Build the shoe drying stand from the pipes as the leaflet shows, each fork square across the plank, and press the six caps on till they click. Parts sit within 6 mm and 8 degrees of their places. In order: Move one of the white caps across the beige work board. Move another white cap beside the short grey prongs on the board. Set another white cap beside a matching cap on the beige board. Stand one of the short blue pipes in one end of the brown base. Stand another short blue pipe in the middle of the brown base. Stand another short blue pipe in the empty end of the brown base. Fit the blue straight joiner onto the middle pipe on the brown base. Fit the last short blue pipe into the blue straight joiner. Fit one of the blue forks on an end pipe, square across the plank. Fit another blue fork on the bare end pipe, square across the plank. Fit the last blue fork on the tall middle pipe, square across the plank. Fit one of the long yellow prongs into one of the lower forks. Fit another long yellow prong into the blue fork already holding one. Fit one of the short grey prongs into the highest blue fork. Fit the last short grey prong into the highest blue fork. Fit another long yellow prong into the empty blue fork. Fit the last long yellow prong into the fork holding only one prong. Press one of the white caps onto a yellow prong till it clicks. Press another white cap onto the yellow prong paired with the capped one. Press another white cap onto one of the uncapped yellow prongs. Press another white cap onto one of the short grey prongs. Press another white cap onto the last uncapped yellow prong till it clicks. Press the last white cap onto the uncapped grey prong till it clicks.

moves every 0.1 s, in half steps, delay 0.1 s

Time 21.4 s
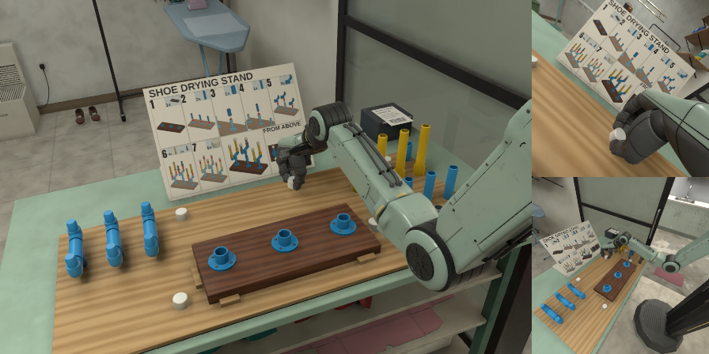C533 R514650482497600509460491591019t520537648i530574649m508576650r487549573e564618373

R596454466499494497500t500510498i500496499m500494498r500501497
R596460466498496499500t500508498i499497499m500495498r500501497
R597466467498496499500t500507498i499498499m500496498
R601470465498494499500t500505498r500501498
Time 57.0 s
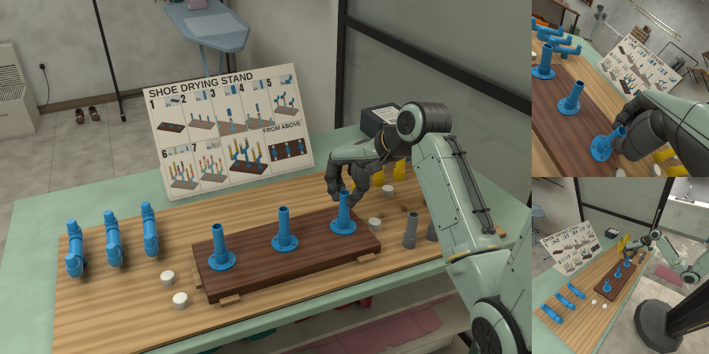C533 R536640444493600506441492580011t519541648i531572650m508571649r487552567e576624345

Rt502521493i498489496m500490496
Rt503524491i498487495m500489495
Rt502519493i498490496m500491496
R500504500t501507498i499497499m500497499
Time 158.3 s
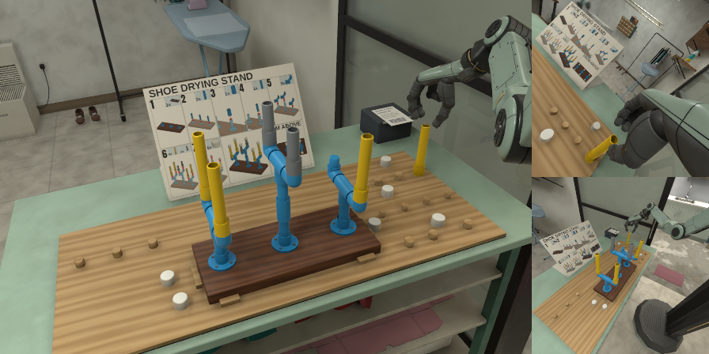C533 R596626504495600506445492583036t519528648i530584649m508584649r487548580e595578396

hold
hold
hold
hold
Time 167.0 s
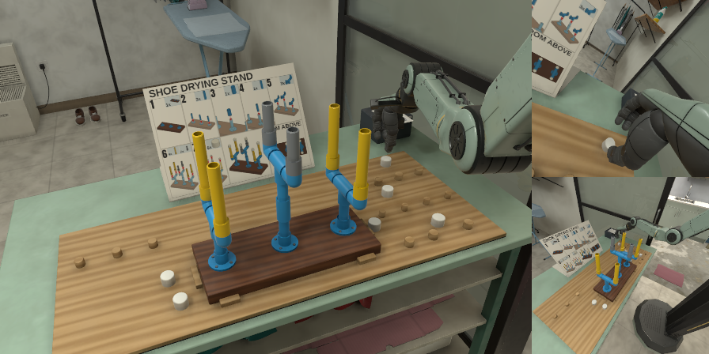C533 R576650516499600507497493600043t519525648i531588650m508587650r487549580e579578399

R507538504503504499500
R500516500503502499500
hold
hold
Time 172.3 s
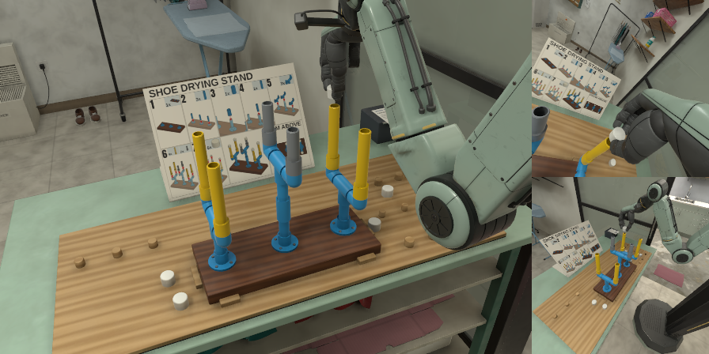C533 R530584458500600508498492600020t519537648i531577650m508575649r487552567e562592370

R498516499
R498516499
R500516500
R500516500
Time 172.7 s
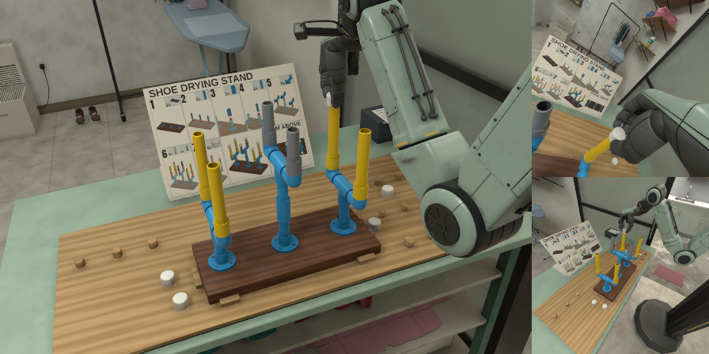C533 R530588458500600508498492600020t519537648i531577650m508575649r487552567e563593368

R500514500
R501510498
hold
Rt502507498m500499500
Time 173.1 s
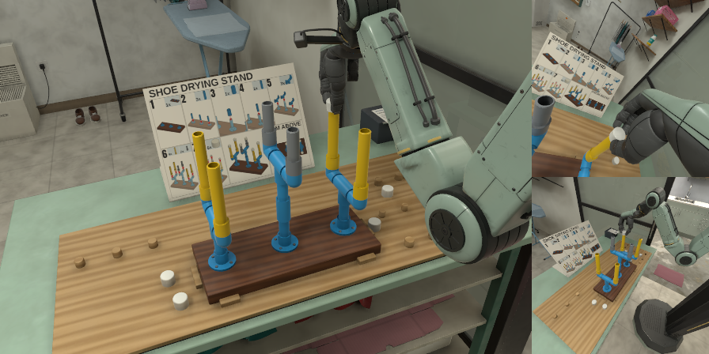C533 R530590458500600508498492600020t519537648i531577650m508575649r487552567e564593366

hold
Rt502511497i499492497m500497499r500500501
R499508502t502522493i498486496m500491497r500499502
R500516500t504535486i497480493m499484494
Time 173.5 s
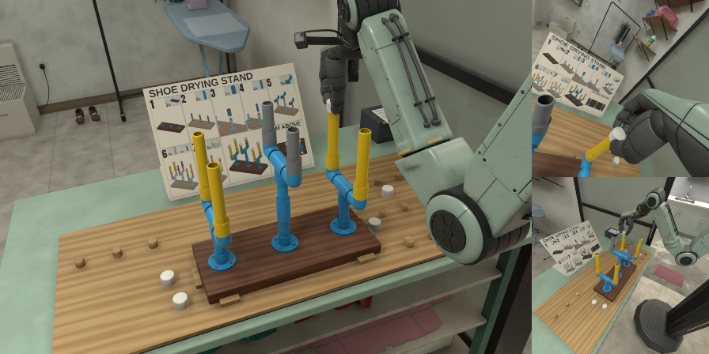C533 R530591458500600508498492600020t520537648i531576650m508575650r487552568e564593366

R500518500t505537484i497479492m499484493r499500500
R500520500t505537484i497478492m499484493r500501499
R501524498
R501528498t504535485
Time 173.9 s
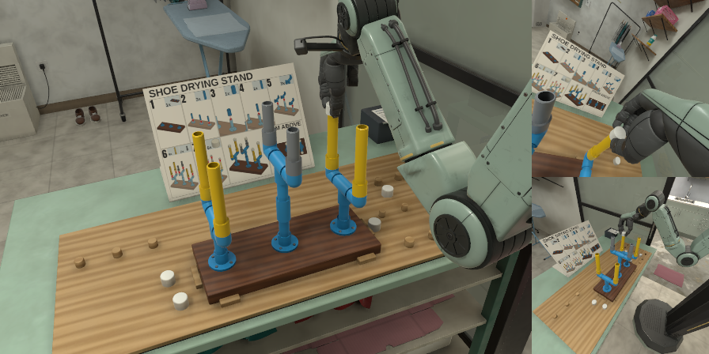C533 R530593458499600509498491600016t520540647i532576650m507574650r486552568e565594364

R501528498i496480493m500482491r500500499
R502524497
R502510497
R501494496
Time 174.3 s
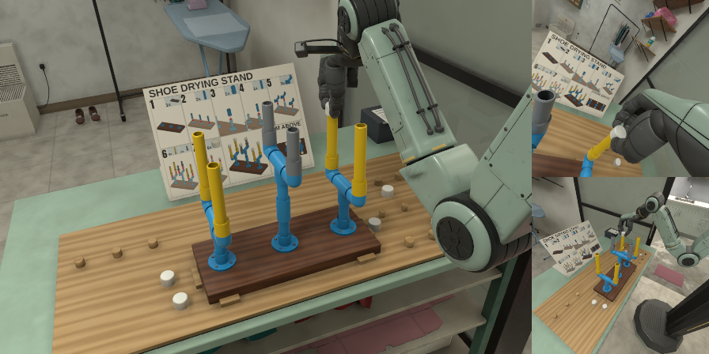C533 R530593459499600510498490600015t520541647i533576650m507575649r486552567e565594364

R500482500
R501474503
R502480501
hold
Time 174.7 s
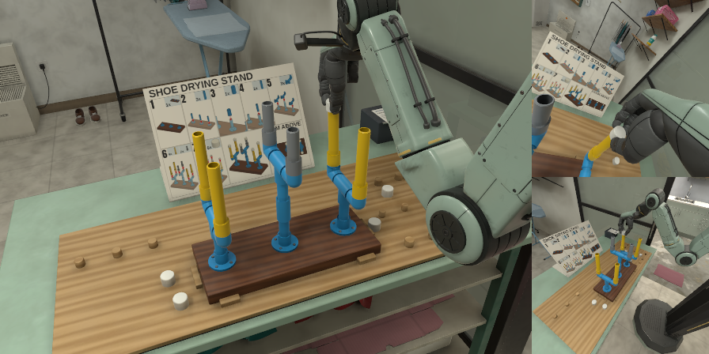C533 R530590459500600508498492600016t521541647i533576650m507575649r486552567e563593367

hold
hold
hold
R500506500
R500512500501500503500
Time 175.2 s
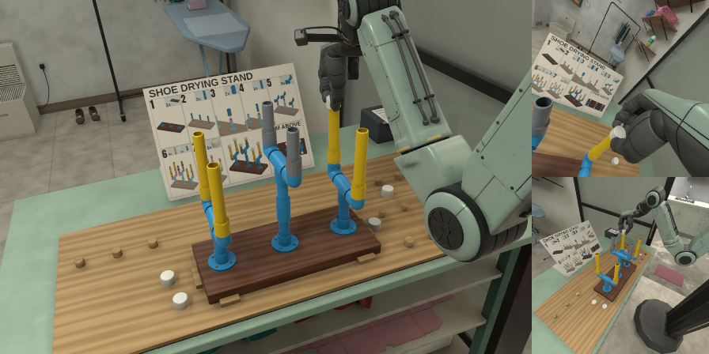C533 R530590458500600508498492600016t521541647i533576650m507575649r486552567e564593367

R500514500499500504500
R500512500
hold
R497502501
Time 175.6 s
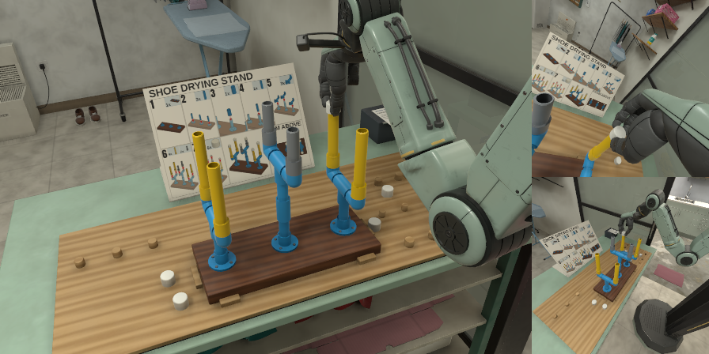C533 R530592458498600508498492600016t521541647i533576650m507575649r486552567e565594365

hold
R500500500
Rt502527489i496485495m500486494
R500498500t501509497i499495498m500495498
R500496500t500499500i501500500m500501500
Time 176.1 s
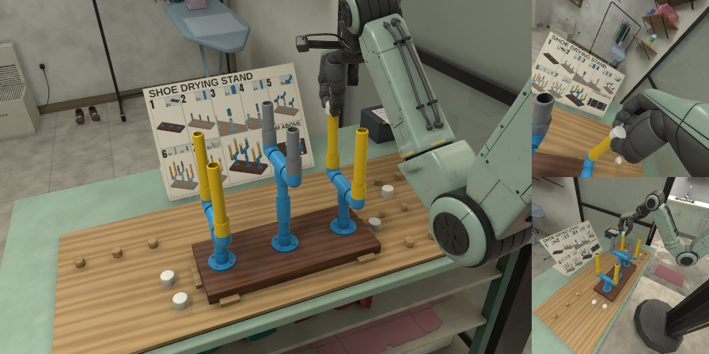C533 R530592458498600508498492600017t521540647i532576650m507575649r486552567e565594365

Ri501500500
R500496500i500501500
R500496500t500500499m500501500
R500492500t500498500i499503500m500503500
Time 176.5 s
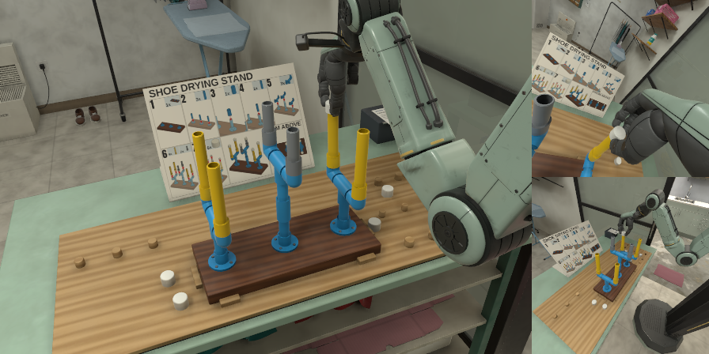C533 R530592458498600508498492600021t521538647i533578650m507577650r486552567e564594366

R500476500t500492501i499506500m500507500r500499503
R507462500t499487501i499510499m501512499r500499506
R540474501500496500500i498507500m501508500r500499506
R574500502498490499500t499494500m501503500r500499507
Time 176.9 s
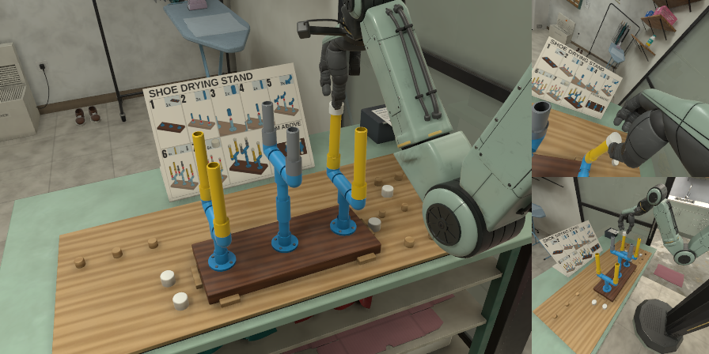C533 R533586459498600508497492600042t520527648i532587650m508588649r486550573e564593369

R586536498498490499500i499500500r500499506
R580564496500492500500r500498505
R571578492501494498500
R562582491501494498500
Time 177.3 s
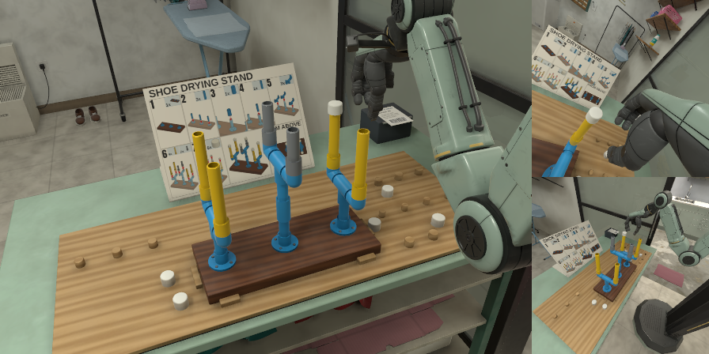C533 R551598458498600507490493599043t519525648i531587650m508587649r487548579e573596358

R560586490501494498500
R562586491501496498500
R563586489501496498500
R564584488501494498500
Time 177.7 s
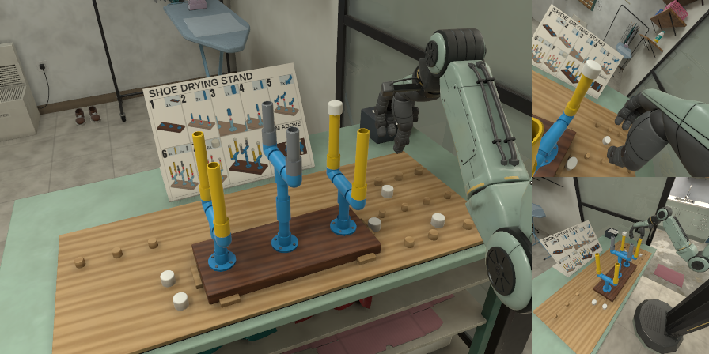C533 R565617456498600507486493599043t519525648i531587650m508587649r487548579e577598345

R564584488501494498500
R564582488501496498500
R564582488501494498500
R564582488503494499500
